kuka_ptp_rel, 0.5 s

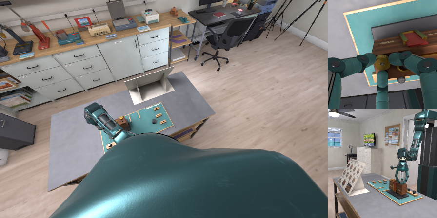R joints -29 27 81 17 -71 154, 511 271 141, 0 0 -100, -59 -81 0, 24, tips 0 -20 152, 17 10 152, -18 10 152. Torso joints 841. Base. Camera 92 -23 858, 46 -18 -87, -35 -94 0

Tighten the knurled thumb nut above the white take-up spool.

PTP_REL {A1 3.83, A2 11.94, A3 -21.75, A4 20.06, A5 -24.01, A6 -55.45}
GRIP(28.6)
SET_thumb({thumb_x 0.0, thumb_y -1.3, thumb_z 0.0})
SET_index({index_x 1.4, index_y 0.5, index_z 0.0})
SET_middle({middle_x -0.8, middle_y 1.0, middle_z 0.0})
